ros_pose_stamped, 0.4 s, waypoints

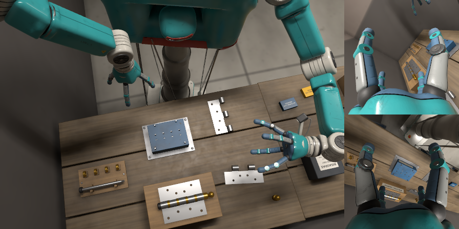R 257 -135 1149, 0 0 -100, 0 100 0, 126, tips 0 -73 123, 72 0 123, 0 72 123, -72 0 123. L 442 275 1198, 4 -100 -7, -100 -3 -9, 126, tips 0 73 123, 73 0 123, 0 -73 123, -73 0 123. Base. Camera 623 39 1943, -32 -3 -95, -9 100 0
right_pose: {position: {x: 0.2574, y: -0.1346, z: 1.1493}, orientation: {x: 0.000, y: -1.000, z: 0.000, w: 0.000}}
right_gripper: {position: 0.1261}
right_thumb: {thumb_x: 0.0000, thumb_y: -0.0725, thumb_z: 0.1232}
right_index: {index_x: 0.0724, index_y: 0.0000, index_z: 0.1233}
right_middle: {middle_x: 0.0000, middle_y: 0.0724, middle_z: 0.1233}
right_ring: {ring_x: -0.0724, ring_y: 0.0000, ring_z: 0.1233}
left_pose: {position: {x: 0.4425, y: 0.2747, z: 1.1977}, orientation: {x: 0.502, y: -0.532, z: 0.513, w: 0.449}}
left_gripper: {position: 0.1261}
left_thumb: {thumb_x: 0.0000, thumb_y: 0.0727, thumb_z: 0.1231}
left_index: {index_x: 0.0728, index_y: 0.0000, index_z: 0.1231}
left_middle: {middle_x: 0.0000, middle_y: -0.0728, middle_z: 0.1231}
left_ring: {ring_x: -0.0728, ring_y: 0.0000, ring_z: 0.1231}
base: {forward: 0.0000, left: 0.0000, turn_left: 0.000}

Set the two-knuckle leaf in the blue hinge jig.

right_pose: {position: {x: 0.2587, y: -0.1344, z: 1.1489}, orientation: {x: 0.000, y: -1.000, z: 0.000, w: 0.000}}
left_pose: {position: {x: 0.4429, y: 0.2757, z: 1.1971}, orientation: {x: 0.502, y: -0.532, z: 0.514, w: 0.449}}
base: {forward: -0.0003, left: 0.0037, turn_left: -0.079}
